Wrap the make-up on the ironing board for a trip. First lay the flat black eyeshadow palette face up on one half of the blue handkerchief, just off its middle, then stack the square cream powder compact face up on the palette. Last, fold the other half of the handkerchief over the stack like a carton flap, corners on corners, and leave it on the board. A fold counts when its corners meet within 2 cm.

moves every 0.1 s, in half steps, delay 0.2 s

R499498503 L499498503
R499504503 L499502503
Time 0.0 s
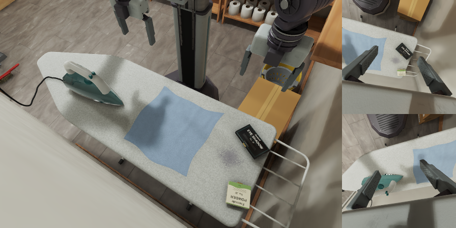C561 R461617389500600500584500446104e419521431 L552616337500600500585500447104e581525389

R499516503e502518496 L499514503e498518497
R499532503e502536499 L499532503e498536497
R499546503e502550499 L499546503e498550497
R499556503e501556494 L499556503e500554493
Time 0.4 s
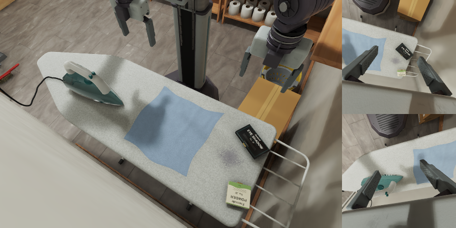C561 R461622389500600500584500446104e419524431 L552621337500600500585500447104e581528389

R498556504e500552493 L499554503e500552493
R498548504e502548496 L501548504e499548496
R501544504e502546496 L499544506e499546496
R501540504e503546498 L499540506e498544497
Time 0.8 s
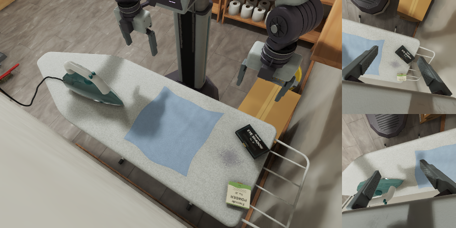C561 R461631389500600500584500446104e419534430 L552630336500600500585500447104e581538389

R501542504e503546498 L499540503e498544497
R499538503e503544501 L499536503e496544498
R499530503e503540505 L499528503e494538502
L499512503
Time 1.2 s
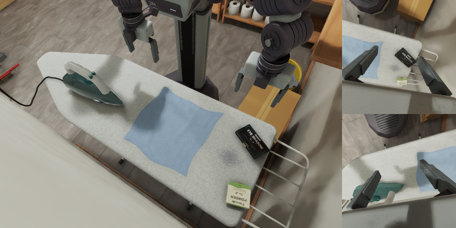C561 R461641389500600500584500446104e419543430 L552640337500600500585500447104e581547389

hold
hold
hold
hold
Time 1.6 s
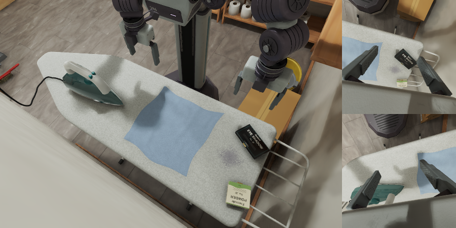C561 R461642390500600500584500446104e419546431 L552640337500600500585500447104e580549390

hold
L501502497500512500478
L502506492501526502500
R499500503 L505514482504544502500
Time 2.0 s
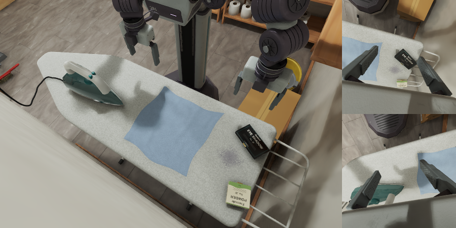C561 R461642389500600500584500446104e419546431 L552641336500600500582500442100e580549389

L507520474505560504500
L509524467504574507500
L510524464506578508500
L510526464504580509500
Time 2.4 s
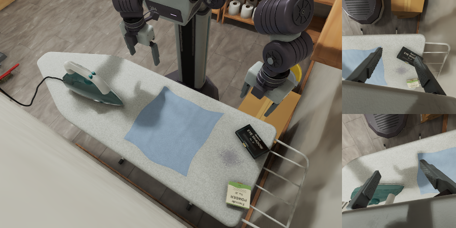C561 R461642389500600500584500446104e419546431 L553645330497600505550506414082e577551384

L510526464504580509500
L511524466502580511500
L511524466501580512500
L508524466502580513500
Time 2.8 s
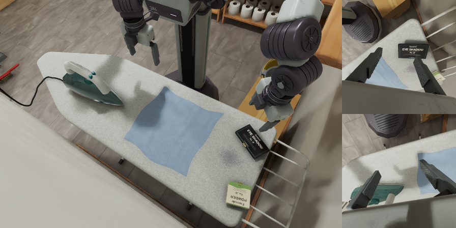C561 R461642389500600500584500446104e419546431 L555650323495599510504510401082e569553376

L510526464502580513500
L510524464500580514500
L511524466499580517500
L509524467499576517500
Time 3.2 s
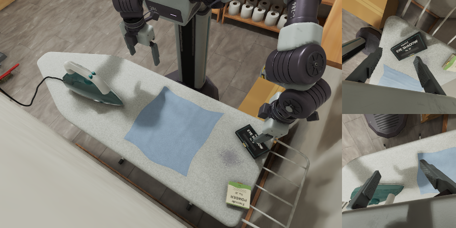C561 R461642389500600500584500446104e419546431 L558656315492598516444509418082e562557368

L509522470498570516500
L506516477499554513500
L504510485498538508500
L503504493499518506500
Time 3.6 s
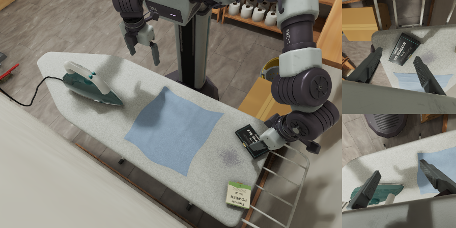C561 R461642389500600500584500446104e419546431 L559660309490597520415502447082e556564361

hold
L501498504498500501500
hold
hold
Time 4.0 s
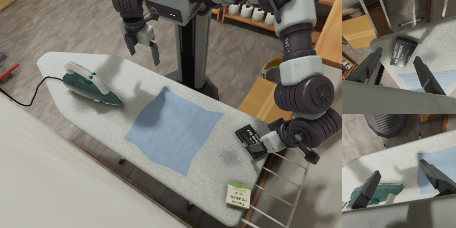C561 R461642389500600500584500446104e419546431 L560661308489597520411500454082e555565360

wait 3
L499496506
hold
hold
L498496504
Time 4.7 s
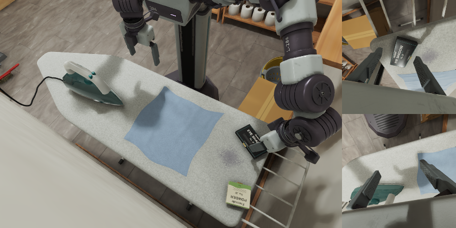C561 R461642389500600500584500446104e419546431 L560661308489597520411500454082e556565360

hold
hold
L491504508
L483510514
L476524518
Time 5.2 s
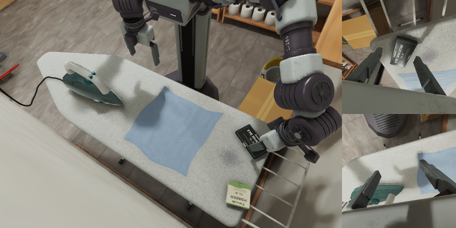C561 R461642389500600500584500446104e419546431 L559661309489597520411500454082e556565361

L474534519
L481538515500502500500
L491534508
L498522504
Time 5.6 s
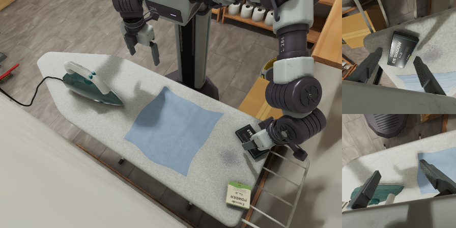C561 R461642389500600500584500446104e419546431 L555668312490597520411500454082e556566360

L501512504
hold
hold
hold
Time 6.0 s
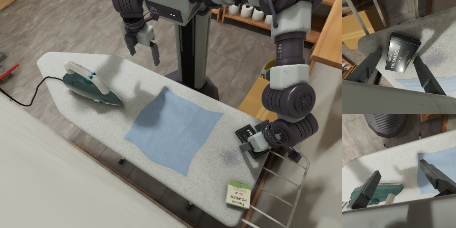C561 R461642389500600500584500446104e419546431 L554671312490597521411500455082e557567359

hold
L498498501500500500470
hold
L499498503
hold
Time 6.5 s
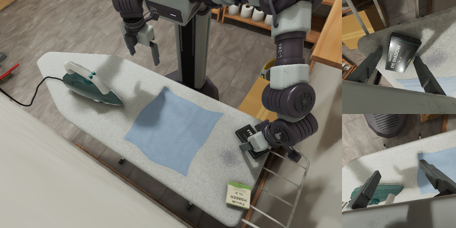C561 R461642389500600500584500446104e419546431 L554671312490597521411500455072e556568359

hold
hold
hold
hold
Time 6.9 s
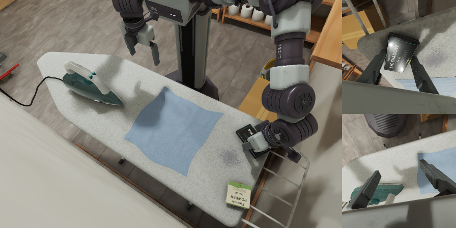C561 R461642389500600500584500446104e419546431 L554671312490597521411500455062e556568359

hold
L498492504
L493482504500498500500
L474468505499494498500
L450462507499490498500
L414468512499484498500
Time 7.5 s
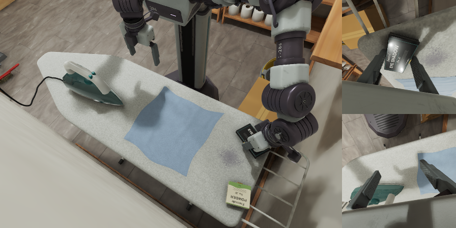C561 R461642389500600500584500446104e419546431 L553669312489597520412500453062e556566360

L389478514500480500500
L373486515500476500500
L367488514498474501500e476502492
L366490515498474501500e479512487
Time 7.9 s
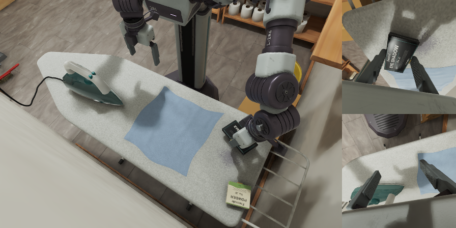C561 R461642389500600500584500446104e419546431 L536664314488598519417501444062e551561361

L369490516499474503500
L370496517501474502500
L369502516501474502500
L373508515501476502500
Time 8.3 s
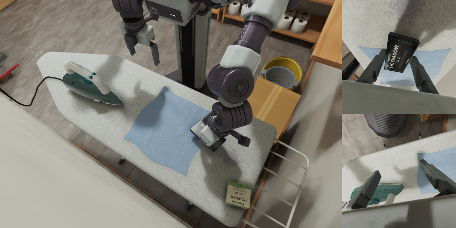C561 R461642389500600500584500446104e419546431 L510663316485598516429500430062e546563359

L384512513499478503500
L411512511499482503500e456526481
L439508509498488501500e474528483
L470502506500494500500
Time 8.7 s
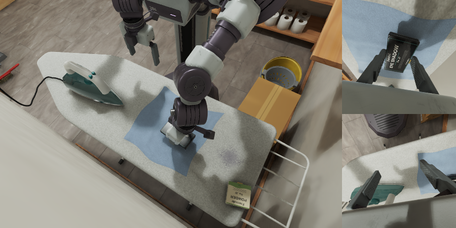C561 R461642389500600500584500446104e419546431 L485665319482597513441500419062e535566356

hold
hold
L499498503498500501500
hold
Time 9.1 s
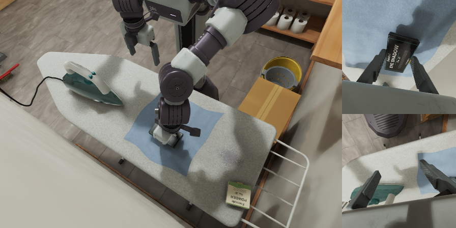C561 R461642389500600500584500446104e419546431 L480666319481597513445501417062e534568355

hold
hold
L499504503
L499512503
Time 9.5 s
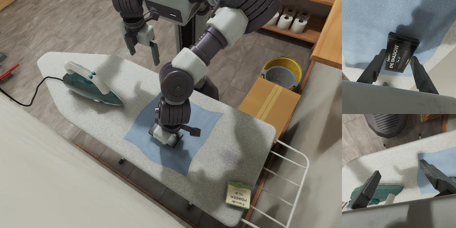C561 R461642389500600500584500446104e419546431 L480666319481597512445500417062e534568355

L499520503
L499522503
L499518503
L499510503
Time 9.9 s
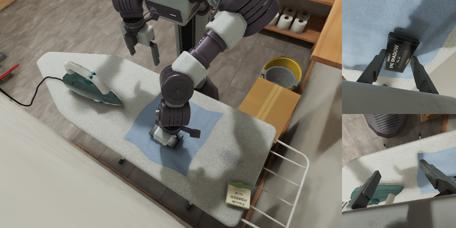C561 R461642389500600500584500446104e419546431 L480670319481597513445500417062e534570354

hold
hold
hold
L501502504500500500515
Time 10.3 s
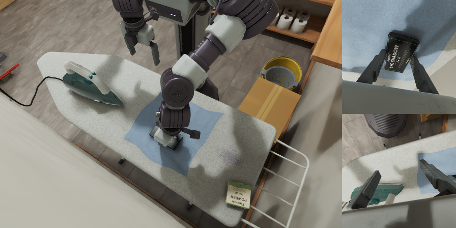C561 R461642389500600500584500446104e419546431 L480671319481597512445500417062e534571353

hold
hold
hold
L499496503
L499494503
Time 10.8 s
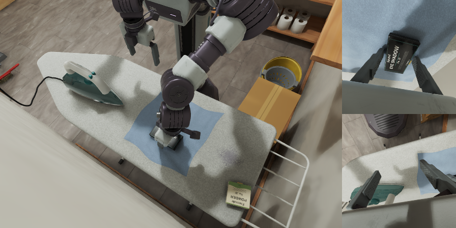C561 R461642389500600500584500446104e419546431 L480672319481597513445500417077e534571353

L499492503
L501480502
L504466499497502499500
L516454487493510500500
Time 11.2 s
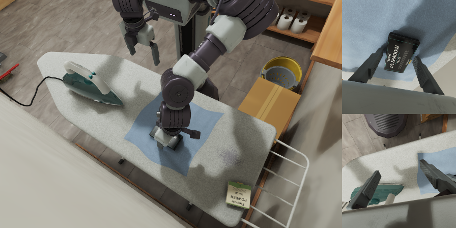C561 R461642389500600500584500446104e419546431 L480670319481597513445500417077e534571354

L531450474488520501500
L557460452478536500500e521480513
L577474432468550499500e532492508
L591486420464558497500
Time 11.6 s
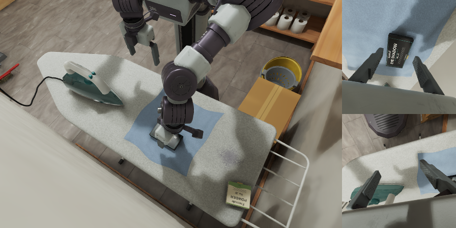C561 R461642389500600500584500446104e419546431 L484662315481598509437495423077e537565357

L595488415462562494500
L598488413460566491500
L598488413461566488500e537510502
L601488413461564485500e538516499
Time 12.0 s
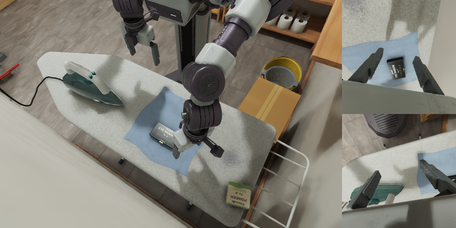C561 R461642389500600500584500446104e419546431 L502660299483598492412482457077e544563358

L599490415462562482500
L594488418463558481500
L584488425467554479500
L565490442473542482500
